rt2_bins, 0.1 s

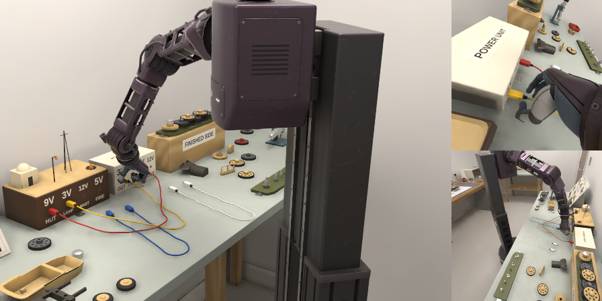R 267 -577 41, 30 -23 -93, -83 -54 -14, 12, tips 15 22 91, 14 56 92, 5 36 61, -9 35 53, -18 33 50. Base. Camera 324 969 664, -21 -92 -32, -98 22 2

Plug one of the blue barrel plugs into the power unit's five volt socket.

0 126 133 137 128 128 128 224 128 128 128 128 128 128 128 128 128 128 128 128 128 128 128 128 128 128
